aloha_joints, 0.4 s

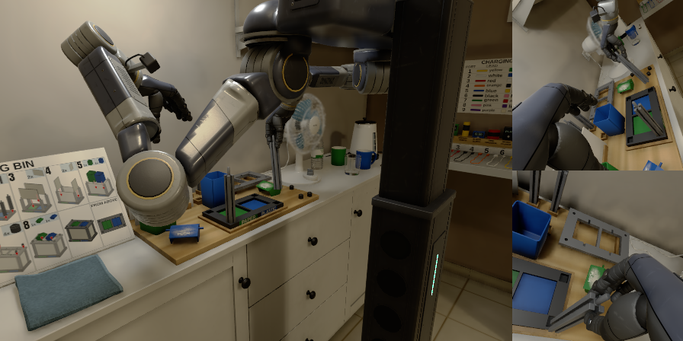R joints 46 90 -90 128 62 -89 100, 383 -124 244, -14 14 -98, 95 -27 -18, 21, tips 15 34 124, 22 63 127, 4 75 125, -12 76 122, -28 78 110. L joints 85 60 -48 106 117 -103 -46, 341 285 354, 10 -30 -95, -29 90 -31, 96, tips 15 12 123, 21 -106 124, 4 -106 125, -13 -107 122, -28 -104 102. Torso joints 665. Base. Camera -317 658 449, 69 -67 -27, -70 -71 -2
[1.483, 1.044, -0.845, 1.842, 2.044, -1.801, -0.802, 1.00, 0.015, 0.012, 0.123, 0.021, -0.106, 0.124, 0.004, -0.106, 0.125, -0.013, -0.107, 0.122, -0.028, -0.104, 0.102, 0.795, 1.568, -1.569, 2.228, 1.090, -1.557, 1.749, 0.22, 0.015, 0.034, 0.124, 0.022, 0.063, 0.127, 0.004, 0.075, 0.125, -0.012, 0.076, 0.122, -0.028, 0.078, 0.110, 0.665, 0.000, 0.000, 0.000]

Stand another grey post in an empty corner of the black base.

[1.484, 1.043, -0.845, 1.843, 2.044, -1.802, -0.802, 1.00, 0.015, 0.012, 0.123, 0.021, -0.106, 0.124, 0.004, -0.106, 0.125, -0.013, -0.107, 0.122, -0.028, -0.104, 0.102, 0.797, 1.468, -1.710, 2.221, 0.921, -1.514, 1.777, 0.06, 0.018, 0.050, 0.119, 0.021, 0.050, 0.123, 0.004, 0.076, 0.125, -0.012, 0.076, 0.122, -0.028, 0.078, 0.110, 0.666, 0.000, 0.000, 0.000]
